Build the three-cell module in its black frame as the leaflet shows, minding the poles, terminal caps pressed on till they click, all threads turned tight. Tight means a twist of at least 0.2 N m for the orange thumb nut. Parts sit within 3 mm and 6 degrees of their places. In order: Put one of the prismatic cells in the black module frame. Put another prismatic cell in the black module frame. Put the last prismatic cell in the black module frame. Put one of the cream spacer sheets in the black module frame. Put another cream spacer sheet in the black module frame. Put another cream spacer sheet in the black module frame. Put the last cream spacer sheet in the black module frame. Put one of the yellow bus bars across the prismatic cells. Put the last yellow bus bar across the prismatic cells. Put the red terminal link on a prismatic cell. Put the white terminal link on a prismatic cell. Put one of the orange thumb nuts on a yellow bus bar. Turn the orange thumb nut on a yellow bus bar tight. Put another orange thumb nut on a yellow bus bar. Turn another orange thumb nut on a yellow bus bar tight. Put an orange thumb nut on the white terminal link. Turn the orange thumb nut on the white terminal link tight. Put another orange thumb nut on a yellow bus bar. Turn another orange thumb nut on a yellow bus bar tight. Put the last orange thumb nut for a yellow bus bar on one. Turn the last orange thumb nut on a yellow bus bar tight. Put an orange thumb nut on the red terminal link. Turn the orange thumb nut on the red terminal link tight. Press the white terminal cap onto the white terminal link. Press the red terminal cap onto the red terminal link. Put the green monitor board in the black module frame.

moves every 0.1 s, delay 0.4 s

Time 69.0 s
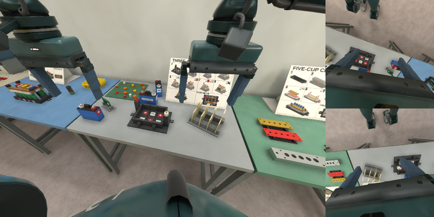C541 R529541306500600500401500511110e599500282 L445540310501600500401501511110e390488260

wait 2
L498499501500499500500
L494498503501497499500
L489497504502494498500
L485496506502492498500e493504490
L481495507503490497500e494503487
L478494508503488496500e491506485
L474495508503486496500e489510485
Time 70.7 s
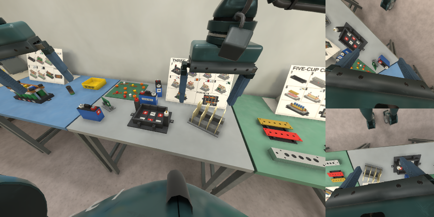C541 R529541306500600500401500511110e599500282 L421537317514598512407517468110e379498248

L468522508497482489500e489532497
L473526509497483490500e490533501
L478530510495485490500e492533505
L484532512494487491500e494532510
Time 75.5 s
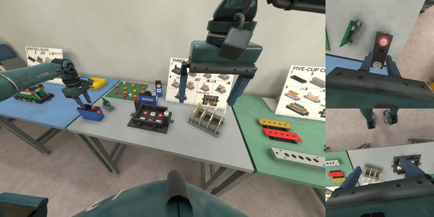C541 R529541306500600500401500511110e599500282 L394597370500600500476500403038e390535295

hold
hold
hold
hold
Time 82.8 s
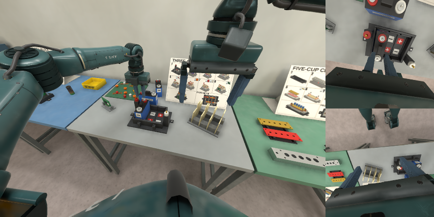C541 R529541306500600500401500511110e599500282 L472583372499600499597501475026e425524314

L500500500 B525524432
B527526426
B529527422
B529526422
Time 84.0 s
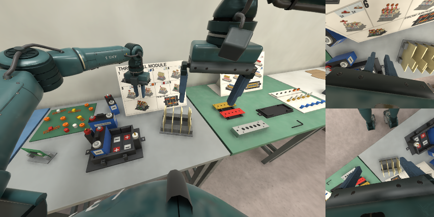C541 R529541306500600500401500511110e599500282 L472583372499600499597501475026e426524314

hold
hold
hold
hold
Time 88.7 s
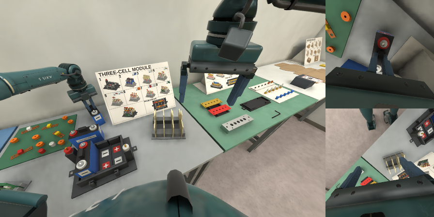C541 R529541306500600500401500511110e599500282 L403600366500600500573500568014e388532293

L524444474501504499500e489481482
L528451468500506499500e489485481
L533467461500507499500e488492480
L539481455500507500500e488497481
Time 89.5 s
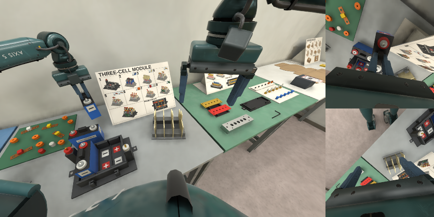C541 R529541306500600500401500511110e599500282 L415571352500600500579500561014e383522283

L543493451500509500500e501495500
L541496452499508500500e504490503
L532504462499506500500
L522514474500505499500
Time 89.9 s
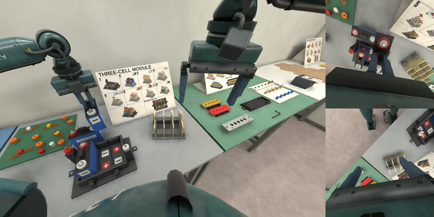C541 R529541306500600500401500511110e599500282 L432569331500600500586500552014e379522277

L512523487
L504528495
L501529499
L500526499
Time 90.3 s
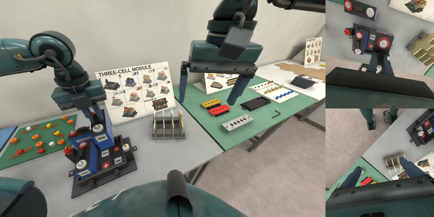C541 R529541306500600500401500511110e599500282 L447569313500600500591500542014e380519278

L500514499
L501503499
hold
hold
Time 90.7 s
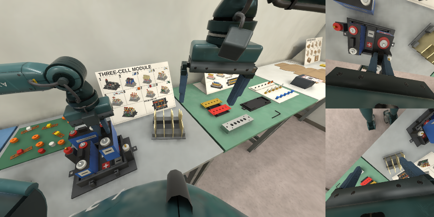C541 R529541306500600500401500511110e599500282 L450581309501600501592499540014e380523280

hold
hold
L500496500
hold
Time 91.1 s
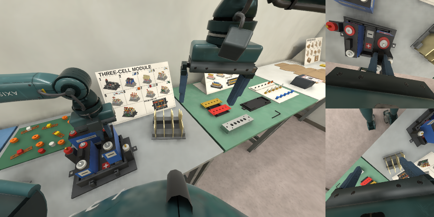C541 R529541306500600500401500511110e599500282 L450585309501600500592499540014e380525280

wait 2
L500504500500500501500
L499512500499500501500
L499518500
L499519500e502504503
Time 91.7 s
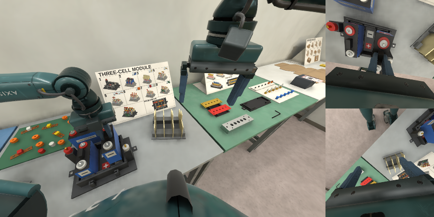C541 R529541306500600500401500511110e599500282 L450585309501600500592499540014e380525280

L500520499e501504503
L500518499e501505503
L500510499e501503502
hold
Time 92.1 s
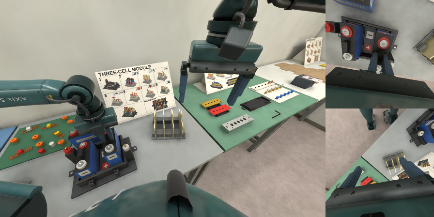C541 R529541306500600500401500511110e599500282 L450592309500600499592501540014e381526281

hold
L500501500500500500512
hold
L500500499
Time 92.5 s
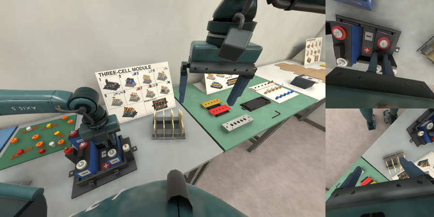C541 R529541306500600500401500511110e599500282 L450599309500600500592500540014e381528283

L500500499
L500498499
L500489500
L500478500
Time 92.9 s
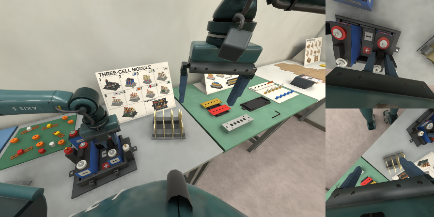C541 R529541306500600500401500511110e599500282 L450599310500600500592500540026e381528283

L500473500
L500476500
L500485500
hold
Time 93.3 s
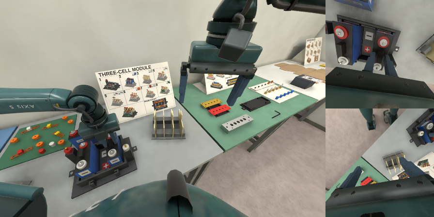C541 R529541306500600500401500511110e599500282 L450596309500600500592500540026e381528282

hold
hold
hold
hold
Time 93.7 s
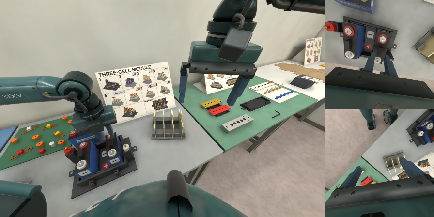C541 R529541306500600500401500511110e599500282 L450587309500600500592500540026e380525281

hold
L500500501
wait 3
B496498500
B485492501
L500500499 B473485502
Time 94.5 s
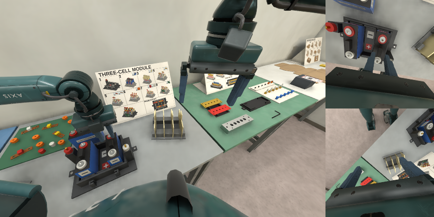C541 R529541306500600500401500511110e599500282 L450588310500600500592500540026e380525281

B466481502
B469483501
B482491500
hold
hold
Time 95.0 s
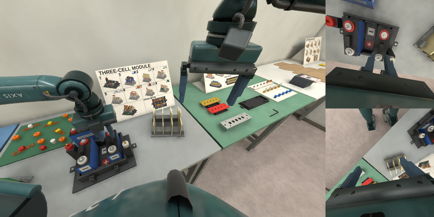C541 R529541306500600500401500511110e600500281 L450588309500600499592500540026e381525280

hold
hold
hold
hold
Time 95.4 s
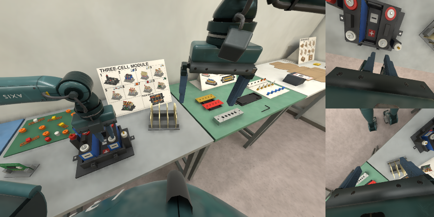C541 R529541306500600501401500511110e599500282 L450588310500600500592500540026e380525281

R520503505500506500500 L483500513500517500512
R541505509500512500500 L466500525500534500500
R552506512500514500500 L458500531501542500500
R553506513500515500500e532514476 L456500533501545500500
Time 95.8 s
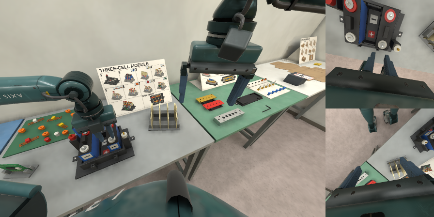C541 R529541306500600500401500511110e599500282 L450588310500600500592500540026e380525281

R553507513500515500500e529513475 L454500534501546500500
R554506512500516499500 L453500535501547501500
R556506513500516499500 L452500536501548501500
R556507513500516499500 L453500536501548501500
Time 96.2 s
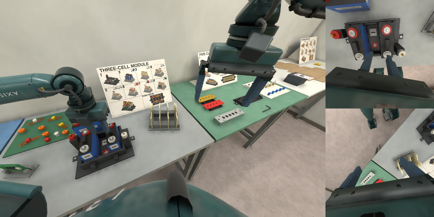C541 R543543309499600500403499524110e609504277 L438588318500600500600500502038e376529275

R555507513500516500500 L459505530501542500500e502499504
R557507513500516500500 L469512523501532500500e503498506
R558507514500516499500 L481512514501520501500
R558507514500517499500e508508488 L492506507500509501500
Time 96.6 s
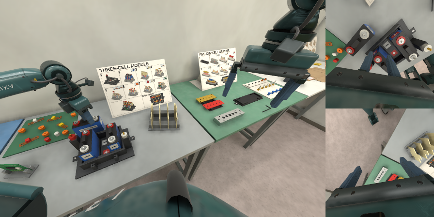C541 R566546314500600500411500546110e621511266 L419588333500600500579500439038e374532272

R553507513500516499500e506505490
R545505511500513499500
R529503507500508499500
R512501503
